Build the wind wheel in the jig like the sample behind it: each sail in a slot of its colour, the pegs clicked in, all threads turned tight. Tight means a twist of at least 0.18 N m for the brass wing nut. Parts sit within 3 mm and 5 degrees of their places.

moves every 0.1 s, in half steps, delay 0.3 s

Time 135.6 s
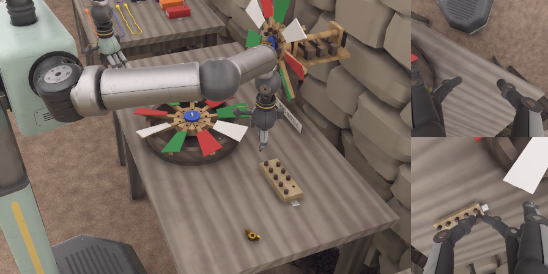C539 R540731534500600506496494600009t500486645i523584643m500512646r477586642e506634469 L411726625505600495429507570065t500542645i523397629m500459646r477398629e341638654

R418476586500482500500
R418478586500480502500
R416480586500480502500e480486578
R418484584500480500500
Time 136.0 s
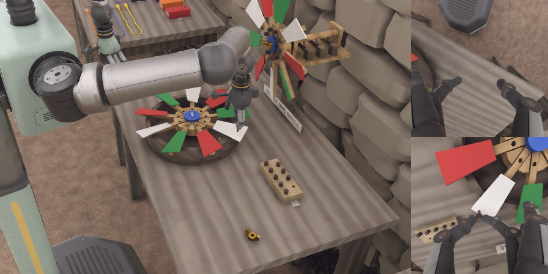C539 R522726554500600506482495598009t500486644i523584643m500512646r477587642e505631481 L411726625505600495429507570065t500542645i523397629m500459646r477398629e341638654

R424500577502482500500
R435522565502486500500
R461536539500490500500
R484540516
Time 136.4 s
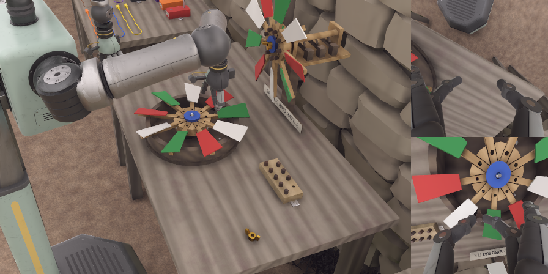C539 R505724572499600505467495594009t500486644i523584643m500512646r477587642e500630498 L411726625505600495429507570065t500542645i523397629m500459646r477398629e341638654

R496526502
hold
hold
hold
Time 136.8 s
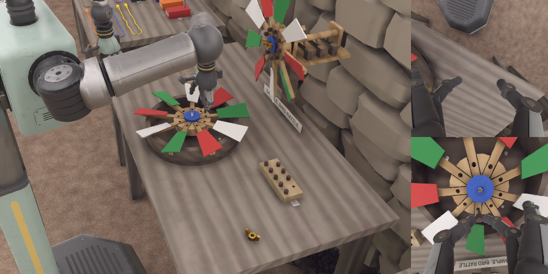C539 R499732578499600505463495593009t500486644i523584643m500512646r477587642e498635505 L411726625505600495429507570065t500542645i523397629m500459646r477398629e341638654

hold
hold
R502498496
hold
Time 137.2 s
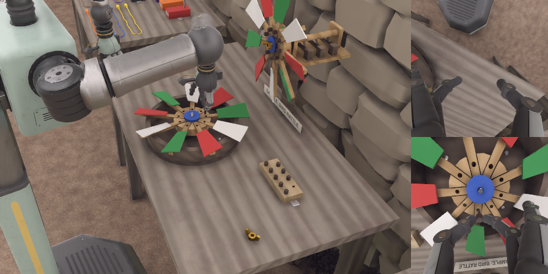C539 R499732578499600505463495593009t500486644i523584643m500512646r477587642e498635505 L411726625505600495429507570065t500542645i523397629m500459646r477398629e341638654

hold
R500500496
hold
hold
R498500498496500498500
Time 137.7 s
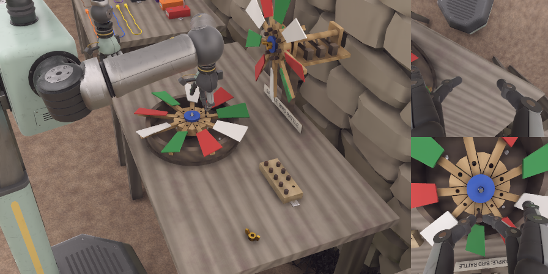C539 R500732578499600505463495593009t500486644i523584643m500512646r477587641e498635504 L411726625505600495429507570065t500542645i523397629m500459646r477398629e341638654

R498504498492500496500
R498506500
R498506498
R500506496
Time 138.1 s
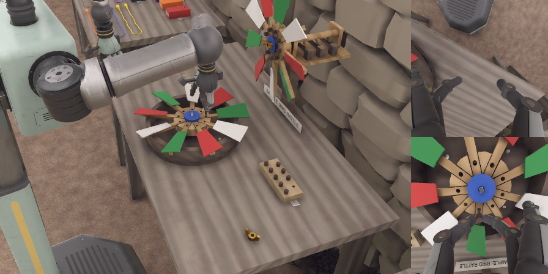C539 R500732578500600503463497593009t500486644i523584643m500512646r477587641e498635505 L411726625505600495429507570065t500542645i523397629m500459646r477398629e341638654

R500506496
hold
hold
hold
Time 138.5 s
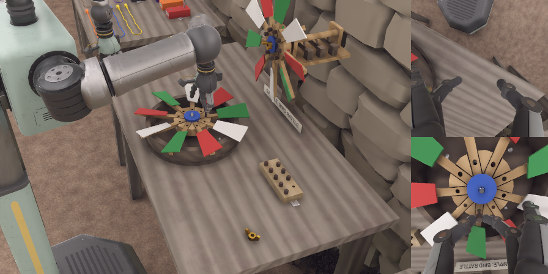C539 R500734578500600502463499593009t500486644i523584643m500512646r477587641e497636508 L411726625505600495429507570065t500542645i523397629m500459646r477398629e341638654

hold
R498502496
R498506496500500498500
R500508496
R500506498500500498500
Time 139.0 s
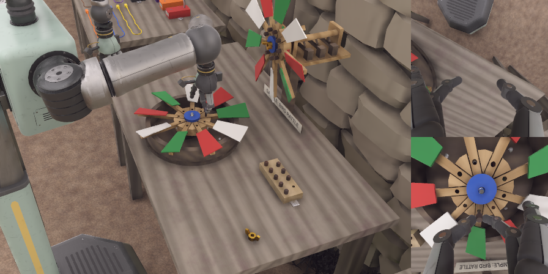C539 R500734578500600502463499593009t500486644i523584643m500512646r477587641e497636508 L411726625505600495429507570065t500542645i523397629m500459646r477398629e341638654

hold
Rt500506497i500499500m500492497r500501499
R498498496t500502499m500497499r500501500
Rt500499500i500501500m500501500
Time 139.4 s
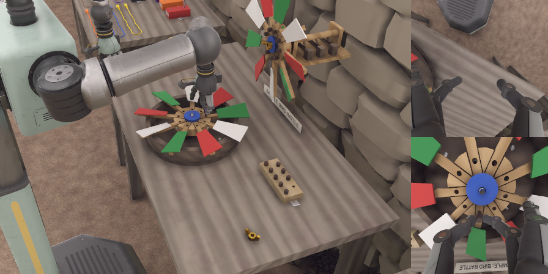C539 R500736578502600501463499593009t500486644i523584643m500512646r477587641e497637508 L411726625505600495429507570065t500542645i523397629m500459646r477398629e341638654

Rr500501499
R500498498t500499500
Rt500498500m500500499
Rt500497500m500502500
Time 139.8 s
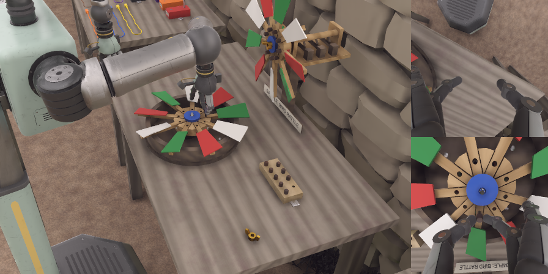C539 R500736578502600501463499593011t500485644i523584643m500514646r477586642e497636508 L411726625505600495429507570065t500542645i523397629m500459646r477398629e341638654

R498494496t500497500i500500499m500502500
R498470496t500498500i500503498r500503498
R504448490502498500500i500511493r500509494e500464488
R533462455502492500500i500514490m500501500r500512491
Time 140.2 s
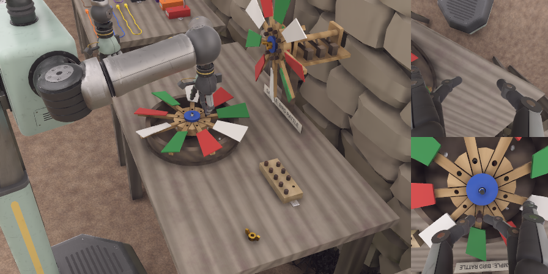C539 R500735578502600501463499593015t500482644i523584643m500515646r477587641e497636508 L411726625505600495429507570065t500542645i523397629m500459646r477398629e341638654

R564490415502484502500t500498500i500511491m500503500r500510492
R578512394502478502500i500507494r500507494
R582518390502476502500r500505496
R580518392500478502500i500506495e518496416
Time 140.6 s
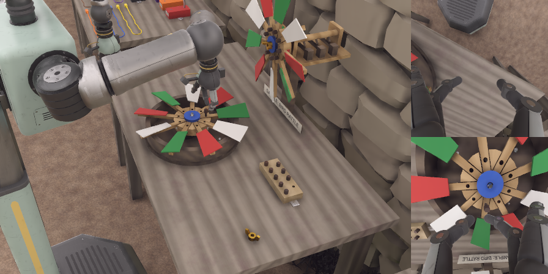C539 R504728572502600502459499591017t500481644i523594636m500516646r477596635e498631503 L410726626505600495429507570065t500542645i523397629m500459646r477398629e341638654

R578516394500478502500t500499500i500506495
R578514396500478500500i500506495
R580518392500478502500
R580518392502478502500
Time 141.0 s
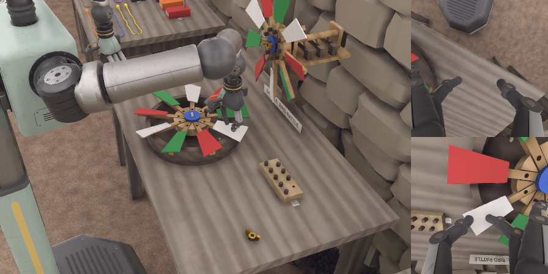C539 R524733546499600504442496582021t500480644i523598633m500519646r477602629e505631478 L411726625505600495429507570065t500542645i523397629m500459646r477398629e341638654

R580518392502478502500e503522448
R580518392500476502500e501524454
R578518394500476500500e501528468
R576516398500478500500e502532480
